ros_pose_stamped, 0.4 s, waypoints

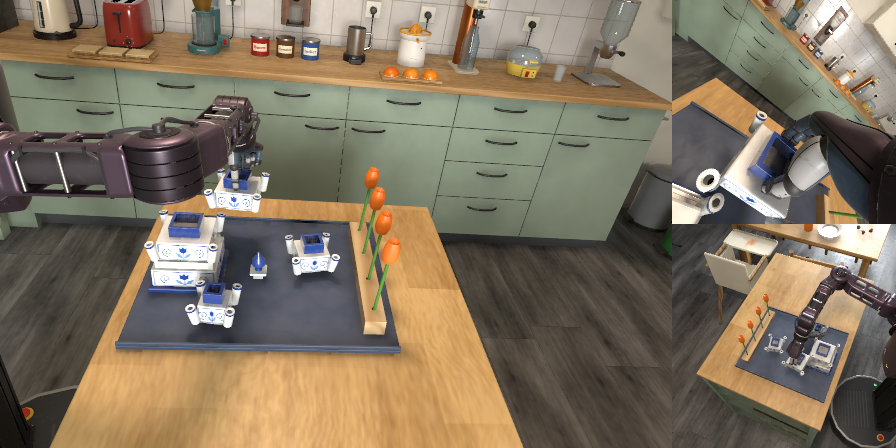R 504 -3 1035, 0 0 -100, 44 90 0, 45, tips 12 6 105, 20 63 106, 5 63 105, -8 35 47, -18 35 43. Base. Camera 294 -925 1534, 37 76 -54, 92 -38 9
pose: {position: {x: 0.5041, y: -0.0025, z: 1.0350}, orientation: {x: 0.227, y: 0.974, z: 0.001, w: 0.001}}
gripper: {position: 0.0446}
thumb: {thumb_x: 0.0121, thumb_y: 0.0059, thumb_z: 0.1046}
index: {index_x: 0.0200, index_y: 0.0629, index_z: 0.1056}
middle: {middle_x: 0.0048, middle_y: 0.0632, middle_z: 0.1053}
ring: {ring_x: -0.0085, ring_y: 0.0351, ring_z: 0.0473}
little: {little_x: -0.0182, little_y: 0.0347, little_z: 0.0431}
base: {forward: 0.0000, left: 0.0000, turn_left: 0.000}

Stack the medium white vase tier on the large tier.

pose: {position: {x: 0.4321, y: -0.0459, z: 1.0828}, orientation: {x: 0.234, y: 0.972, z: -0.001, w: 0.000}}
gripper: {position: 0.0298}
thumb: {thumb_x: 0.0135, thumb_y: 0.0293, thumb_z: 0.1016}
index: {index_x: 0.0189, index_y: 0.0506, index_z: 0.1032}
middle: {middle_x: 0.0045, middle_y: 0.0518, middle_z: 0.1021}
ring: {ring_x: -0.0081, ring_y: 0.0347, ring_z: 0.0475}
little: {little_x: -0.0180, little_y: 0.0351, little_z: 0.0427}
base: {forward: 0.0001, left: 0.0000, turn_left: 0.000}
